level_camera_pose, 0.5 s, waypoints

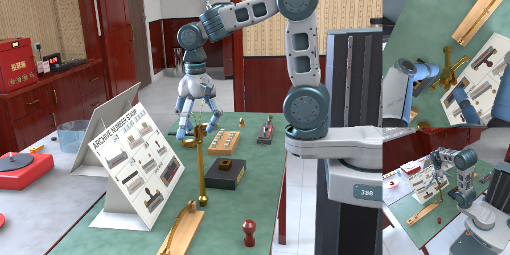R -3 390 1141, 0 100 0, -91 0 42, 42, tips 0 -30 158, 124 0 138, 0 31 158, -124 0 139. Base. Camera 1413, -2 33 95, 100 7 0
R499598535500600500409500542042t500500500i500500500m500500500r500500500 B500500500

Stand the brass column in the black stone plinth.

R499598535500600500409500542160t500438499i469500520m500563500r529500519
